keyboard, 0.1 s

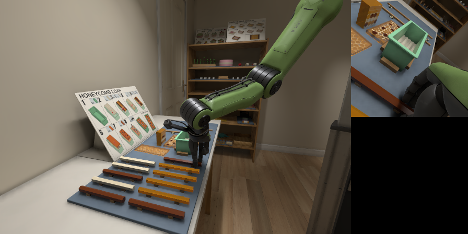R 74 300 531, 1 100 -4, 31 3 95, 20, tips 15 30 124, 24 64 125, 6 64 125, -10 40 66. Base. Camera 330, 0 25 97, 100 1 0

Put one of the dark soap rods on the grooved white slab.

-
